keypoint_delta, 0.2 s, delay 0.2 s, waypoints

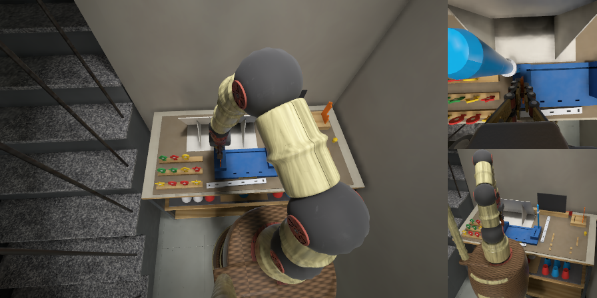R -17 871 479, -1 98 21, 100 0 5, 5. Base. Camera 1035, 0 88 48, 100 0 0

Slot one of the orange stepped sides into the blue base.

R499512500507500500497500500
